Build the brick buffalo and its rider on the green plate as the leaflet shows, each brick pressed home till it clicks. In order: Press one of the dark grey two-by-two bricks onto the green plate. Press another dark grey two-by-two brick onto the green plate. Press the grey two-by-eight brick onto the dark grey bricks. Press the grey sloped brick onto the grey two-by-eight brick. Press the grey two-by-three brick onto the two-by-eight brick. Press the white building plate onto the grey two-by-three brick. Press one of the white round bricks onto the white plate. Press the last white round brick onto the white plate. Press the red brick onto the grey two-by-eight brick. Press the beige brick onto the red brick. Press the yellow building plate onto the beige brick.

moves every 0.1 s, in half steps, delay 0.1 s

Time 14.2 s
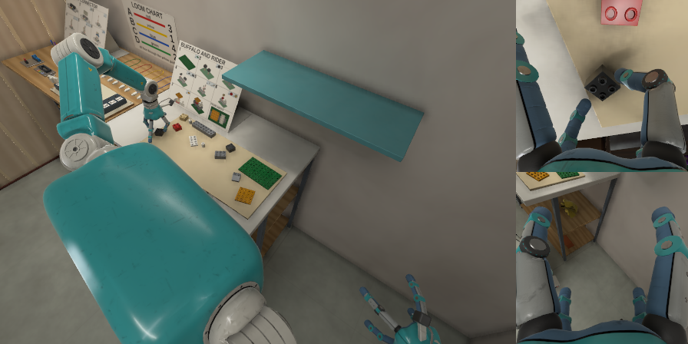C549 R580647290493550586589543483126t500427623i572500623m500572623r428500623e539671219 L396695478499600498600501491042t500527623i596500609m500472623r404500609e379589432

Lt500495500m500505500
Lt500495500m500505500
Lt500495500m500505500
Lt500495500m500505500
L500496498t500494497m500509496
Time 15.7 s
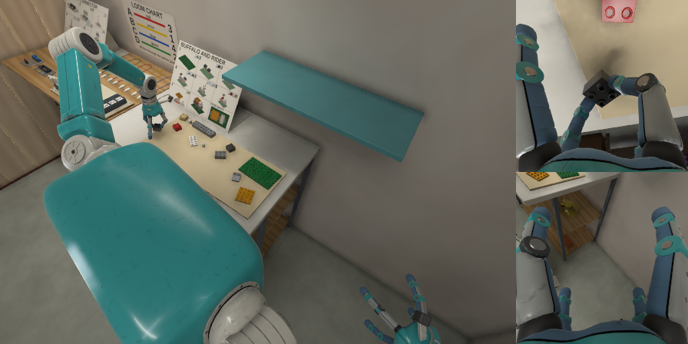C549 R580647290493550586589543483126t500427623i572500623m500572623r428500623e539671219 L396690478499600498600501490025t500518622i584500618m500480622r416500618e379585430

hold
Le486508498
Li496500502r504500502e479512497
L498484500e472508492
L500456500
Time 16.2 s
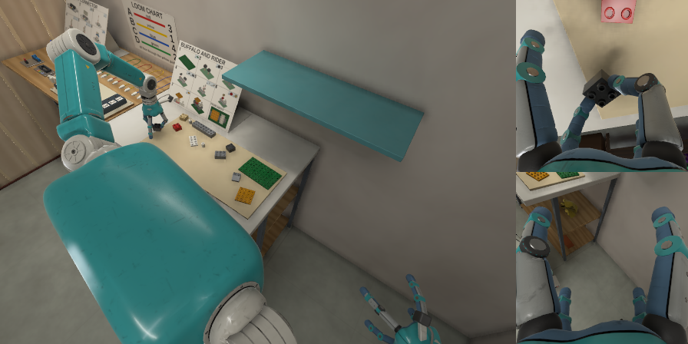C549 R580647290493550586589543483126t500427623i572500623m500572623r428500623e539671219 L396690478499600498600501490025t500518622i578500621m500480622r422500621e376586430

L502442498
L501448496498498500500e463500482
L501458496e459514485
L504462497e455526485
L505460495e433570485
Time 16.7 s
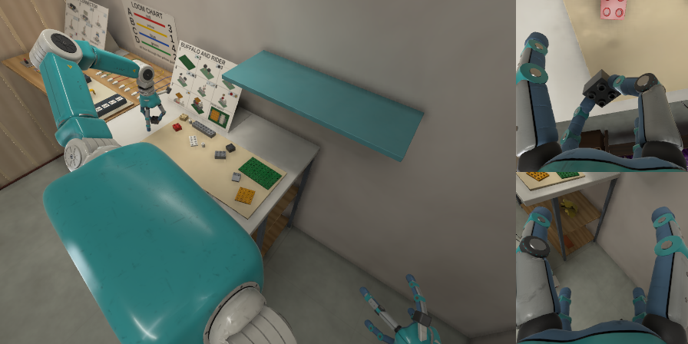C549 R580647290493550586589543483126t500427623i572500623m500572623r428500623e539671219 L396678477499600498600501491025t500518622i576500622m500480622r424500622e366586425

L522460486500492500500e438590490
R498496500 L551462475500484500500e474560502
L568466468500482502500e500534512
L576478467500482500500e508550521
L572492468500480500500e514560526
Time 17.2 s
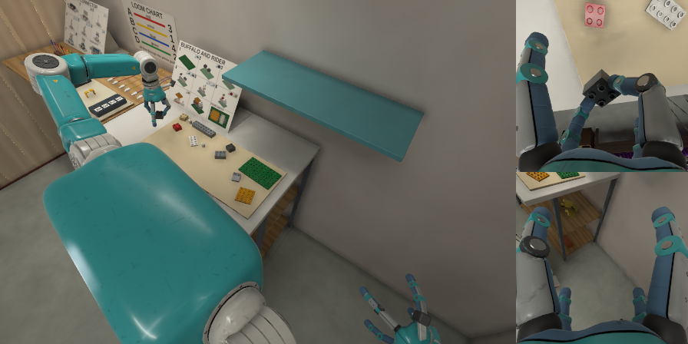C549 R580647290493550586589543483126t500427623i572500623m500572623r428500623e539671219 L406668473499600498600501500025t500518622i576500622m500480622r424500622e356601424

L578498467500478500500e528560532
L600500457500474500500e543568541
L617506450500470498500e562576546
L621514449500468498500e581576547
L621518449500468500500e594574543
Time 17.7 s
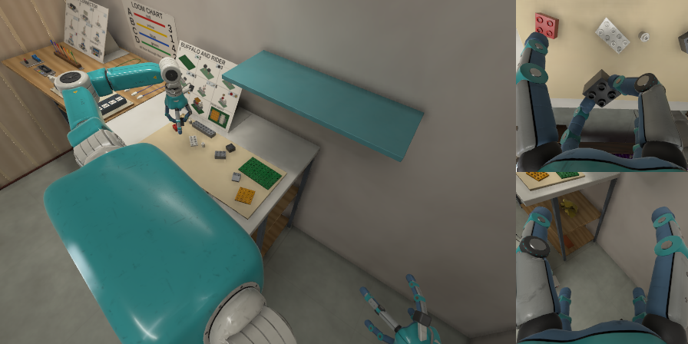C549 R580647290493550586589543483126t500427623i572500623m500572623r428500623e539671219 L431669463499600498597501522025t500518622i576500622m500480622r424500622e366620434

L621520447502466500500e602552538
L619524448502466500500e605534531
L617526450500468500500e606522525
L617530450500468500500e612528516
L617532450502468500500e614536505
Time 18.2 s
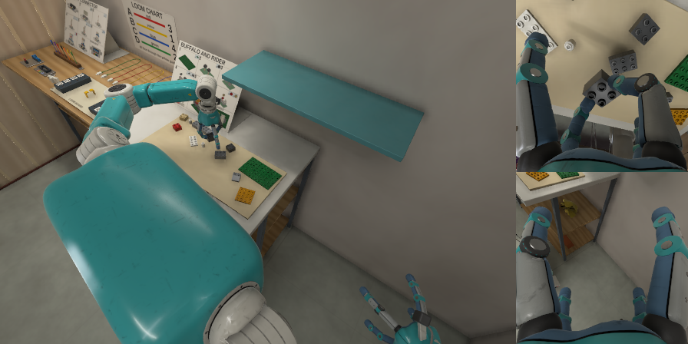C549 R580647290493550586589543482126t500427623i572500623m500572623r428500623e539671219 L464675449499600499587502550025t500518622i576500622m500480622r424500622e393632444

L617536448502468500500
L615540450500470498500
L604544454500472498500
L583542464502476498500
L557534474502484500500
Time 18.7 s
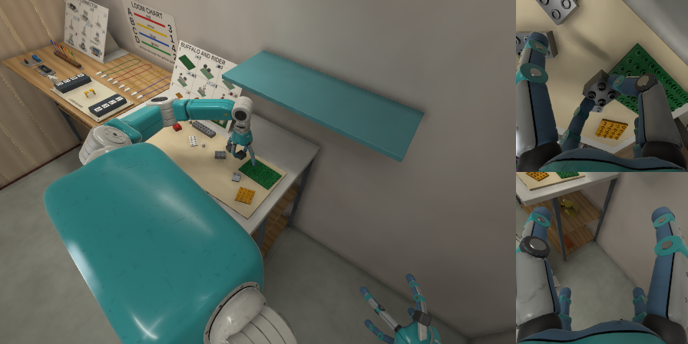C549 R580647290493550586589543482126t500427623i572500623m500572623r428500623e539671219 L495686436499600499569501572025t500518622i576500622m500480622r424500622e424642441

L528520487
L508508497500498498500
hold
hold
hold
